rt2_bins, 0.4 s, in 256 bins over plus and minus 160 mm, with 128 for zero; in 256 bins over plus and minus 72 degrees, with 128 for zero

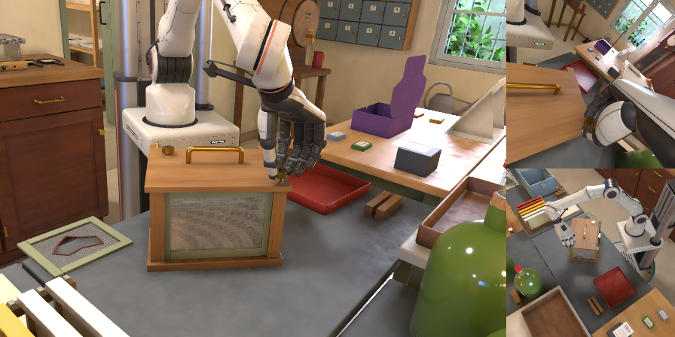R 612 42 957, 0 2 -100, -48 88 2, 18, tips 21 48 176, 30 86 177, 6 88 178, -18 83 173, -39 86 155. Base. Camera 1278 -424 1282, -79 48 -38, 49 87 8

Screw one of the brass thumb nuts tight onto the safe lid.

0 130 129 128 128 128 128 249 128 128 128 128 128 128 128 129 128 128 128 128 128 128 128 128 128 128
